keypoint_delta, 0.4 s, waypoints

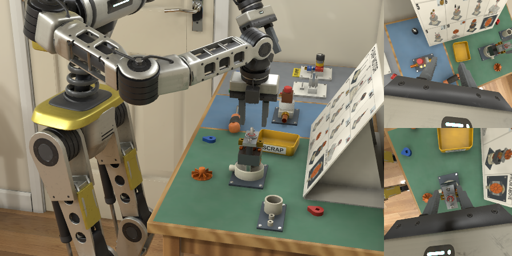R 156 611 1378, 4 98 20, 98 0 -21, 41. L 222 522 1648, 40 84 -37, -68 0 -73, 52. Base. Camera 753, 0 42 91, 100 -1 0

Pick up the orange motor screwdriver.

R500488500 B500500500
